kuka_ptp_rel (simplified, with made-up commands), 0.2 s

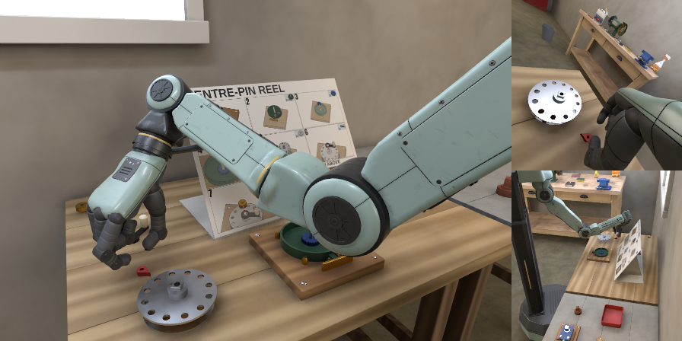R joints -1 33 77 41 -111 -83, 631 129 33, 0 2 -100, -14 99 2, 15, tips 22 32 129, 23 80 130, 8 53 89, -13 48 79. Torso joints 559. Base. Camera 198 364 365, 58 -72 -37, -77 -63 1

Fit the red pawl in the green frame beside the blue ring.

PTP_REL {A1 -0.12, A2 0.67, A3 -1.41, A4 -0.03, A5 -0.41, A6 -1.82}
GRIP(15.4)
